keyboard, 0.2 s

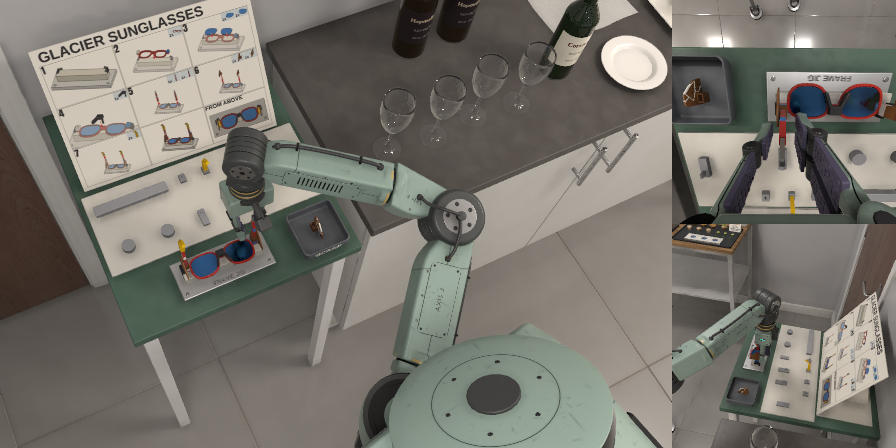R -54 1304 651, 0 100 0, -89 0 -45, 28. Camera 1372, 8 89 45, 100 -9 0

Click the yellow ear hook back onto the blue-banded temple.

> a22 r1 w31
